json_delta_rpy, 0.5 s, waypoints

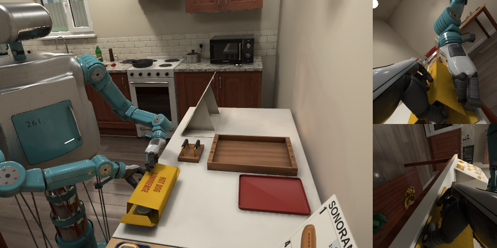R 324 232 1, 53 33 -78, -52 85 0, 28, tips 15 17 107, 16 77 107, 6 44 75. L 338 258 66, 25 -34 -91, -53 73 -42, 29, tips 16 -17 107, 16 -77 107, 6 -44 75. Base. Camera 1086 -250 670, -66 63 -41, 71 70 -7

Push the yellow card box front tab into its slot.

{"right": {"position": {"x": 0.5, "y": -5.2, "z": -15.2}, "rotation": {"roll": -1.0, "pitch": 0.3, "yaw": -0.2}, "grip": 0.32, "thumb": {"thumb_x": 9.0, "thumb_y": -3.0, "thumb_z": 0.0}, "index": {"index_x": 0.0, "index_y": 0.5, "index_z": 1.2}, "middle": {"middle_x": 0.0, "middle_y": -0.1, "middle_z": 0.0}}, "left": {"position": {"x": -5.3, "y": -2.6, "z": -3.9}, "rotation": {"roll": 0.0, "pitch": 0.1, "yaw": 0.0}, "grip": 0.29, "thumb": {"thumb_x": -0.1, "thumb_y": -0.1, "thumb_z": -0.1}, "index": {"index_x": 0.0, "index_y": 0.1, "index_z": 0.1}, "middle": {"middle_x": 0.7, "middle_y": 0.0, "middle_z": -0.4}}}
